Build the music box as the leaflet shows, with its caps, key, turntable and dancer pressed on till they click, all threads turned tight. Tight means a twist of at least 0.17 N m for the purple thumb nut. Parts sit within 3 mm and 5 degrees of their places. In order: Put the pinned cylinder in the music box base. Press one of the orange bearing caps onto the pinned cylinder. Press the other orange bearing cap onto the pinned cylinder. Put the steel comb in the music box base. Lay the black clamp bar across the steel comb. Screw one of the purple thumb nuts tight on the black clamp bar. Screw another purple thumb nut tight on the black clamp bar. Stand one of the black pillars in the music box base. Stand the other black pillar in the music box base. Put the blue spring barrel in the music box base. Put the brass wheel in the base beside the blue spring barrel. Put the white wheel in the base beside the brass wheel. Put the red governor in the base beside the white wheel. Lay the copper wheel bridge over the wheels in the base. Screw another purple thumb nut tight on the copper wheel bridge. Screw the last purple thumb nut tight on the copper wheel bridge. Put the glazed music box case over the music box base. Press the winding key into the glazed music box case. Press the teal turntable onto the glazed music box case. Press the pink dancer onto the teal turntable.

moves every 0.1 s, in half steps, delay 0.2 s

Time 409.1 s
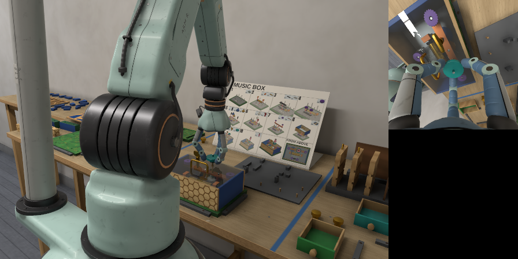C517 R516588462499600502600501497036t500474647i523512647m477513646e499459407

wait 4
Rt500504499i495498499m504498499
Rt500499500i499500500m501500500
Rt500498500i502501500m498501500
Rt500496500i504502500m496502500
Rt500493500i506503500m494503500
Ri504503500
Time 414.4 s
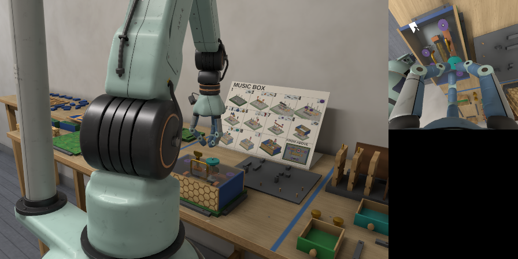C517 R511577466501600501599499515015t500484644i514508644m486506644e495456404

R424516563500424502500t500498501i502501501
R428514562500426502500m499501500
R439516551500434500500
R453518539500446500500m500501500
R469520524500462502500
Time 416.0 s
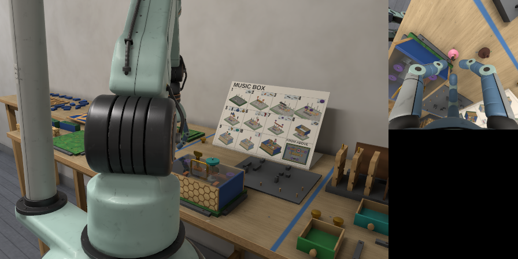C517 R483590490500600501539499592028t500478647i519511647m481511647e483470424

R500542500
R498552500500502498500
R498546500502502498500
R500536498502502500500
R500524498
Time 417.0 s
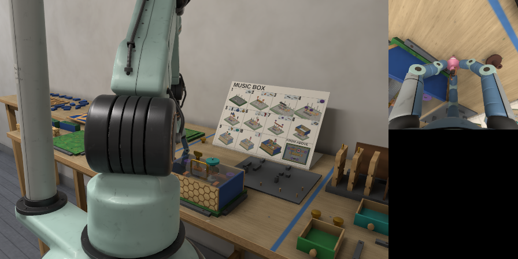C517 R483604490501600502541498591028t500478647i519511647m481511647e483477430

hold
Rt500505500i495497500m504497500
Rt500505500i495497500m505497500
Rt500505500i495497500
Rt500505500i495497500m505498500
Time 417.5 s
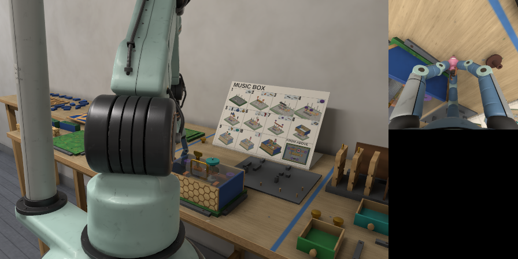C517 R483604490501600502541498591017t500483647i514508647m485508647e483477430

Rt500505500i495497500m505497500
Rt500502499i497498498m503498499
Rt500505497i493496495m507496496
Rt500506496i492495494m507495495
hold
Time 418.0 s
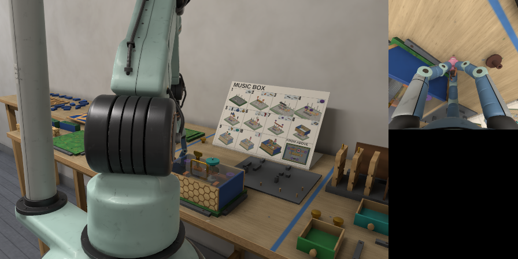C517 R483604490501600502541498591010t500487647i511506648m488507648e483477430

Ri493496496m506496496
hold
hold
R500482500
R500460500
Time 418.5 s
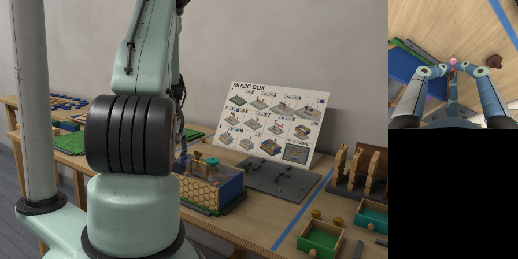C517 R483604490501600502541498591008t500488646i510506646m489506646e483477430

R502430498
R504406497
R518396486
R533402474498502500500
R554424456498510500500
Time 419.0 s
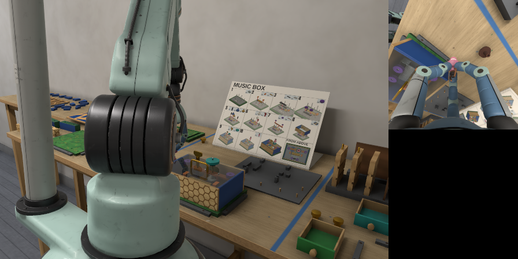C517 R483587489501600502541498591008t500488646i510506646m489506646e483470423

R567450444498516500500
R578472435500518500500
R583490434500518500500
R578498435498516500500
R572500440498514500500
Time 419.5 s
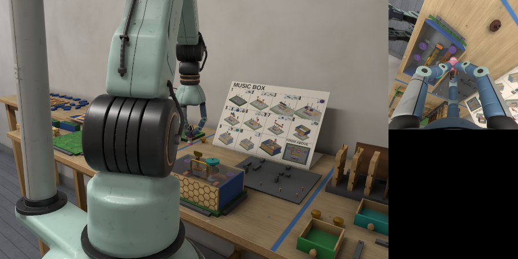C517 R500572475501600502551498586008t500488646i510506646m489506646e489457407

R554504456498510500500
R536508470498508500500
R520516484
R509518493
R502514498
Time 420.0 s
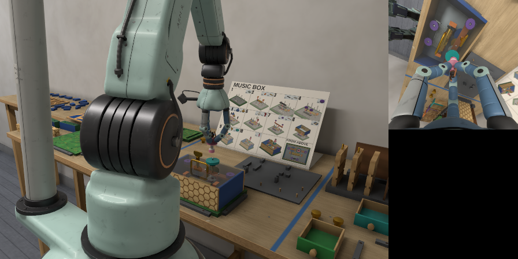C517 R515573463500600501560499580008t500488646i510506646m489506646e495454399

hold
hold
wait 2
R500506500498502500500
R498512500496506500500
R498516502
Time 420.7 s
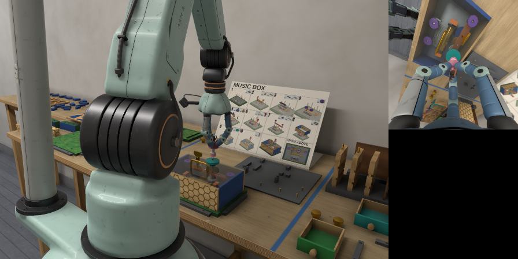C517 R516576462501600501560499580008t500488646i510506646m489506646e496455400

R500514502
R500508500i494497497
hold
hold
R500500500
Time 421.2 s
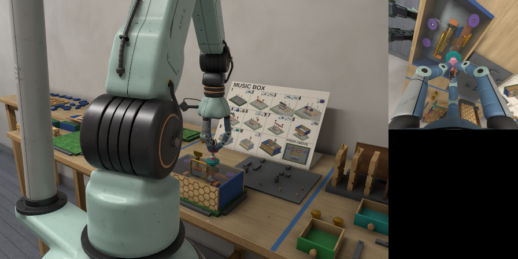C517 R516579462501600499562501579008t500488646i510506646m489506646e497456403

Rt500507497i492495496m509494495
Rt500511494i486492492m514491491
R500502500t500515492i482490489m518489488
R500508500m518489488
R500514500
R500520498i483490489
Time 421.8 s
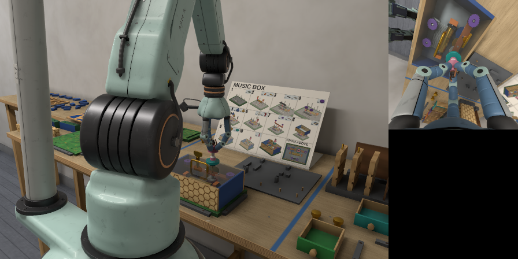C517 R516579462501600499562500579007t500489646i509506646m489506646e497456403

R500528498
R500532498i482490488m518490489
R500536496
R500538498
hold
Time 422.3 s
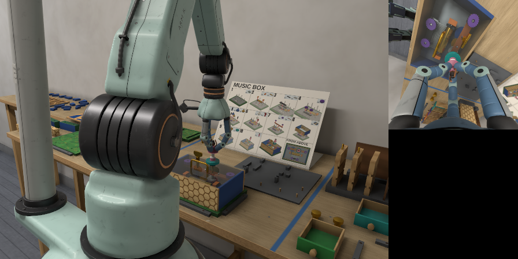C517 R516580463501600500562499579007t500488646i509505645m489505645e497456404

hold
R500528498t500511494i485492492m515492492
R500518498t500509495i488493494m512494494
R500510498t500508497i490494496m510495496
R500504498t500507497i491495496m509496496
R500504498t500506498i492496497m508496497
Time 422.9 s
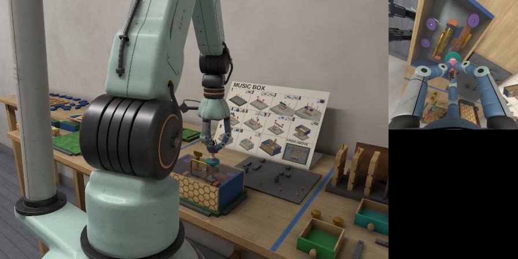C517 R516580463501600500562500579008t500488646i510505645m489505645e497457404

R500504498i493496497m507496497
Rt500505498
Ri494496497
Rt500504498i495497498m505497498
Rt500501499i498499499m502499499
Rt500499500i501501500m499501500
Rt500497500i503502500m497502500
Rt500495500i504503500m496502500
Rt500493500i507504501m494503500
Rt500495500i508504501m497502500
hold
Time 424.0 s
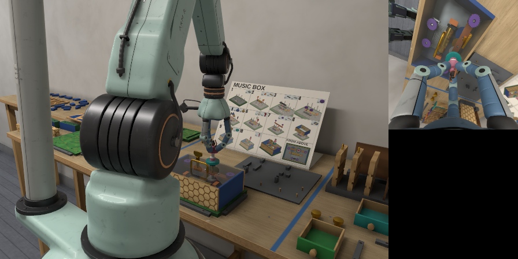C517 R516580462501600499562500579014t500485647i512507645m486508646e497456404

R500498500i502501500
R500488500i499500500
R500472500
R500452500
R498436498
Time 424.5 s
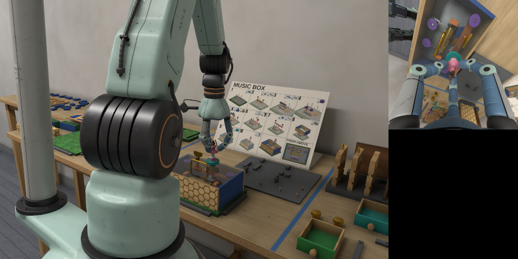C517 R516579462501600499562500579025t500480647i518510646m483510646e497456403

R495428493
R490426487
R486434482
R484444480
R488462484
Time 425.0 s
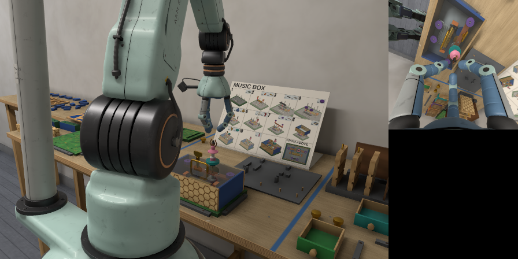C517 R515562461501600499562500579024t500480647i517510646m483510646e493450393

R493476489
hold
hold
hold
R500500500
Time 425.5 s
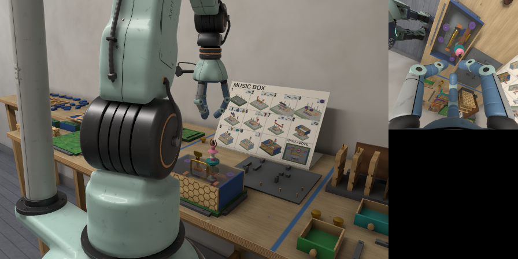C517 R512552457501600499562500579024t500480647i517510646m483510646e490447385

hold
hold
hold
hold
hold
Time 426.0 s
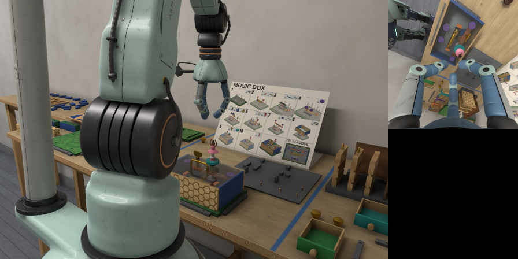C517 R512553457501600499562500579024t500480647i517510646m483510646e490447385

hold
hold
hold
hold
hold
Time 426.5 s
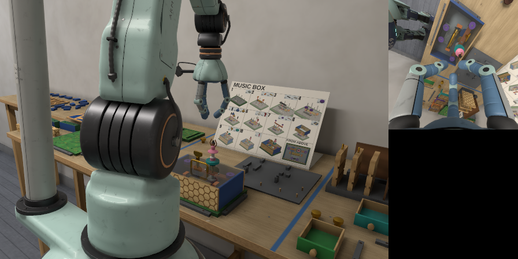C517 R512553457501600499562500579024t500480647i517510646m483510646e490447385

done
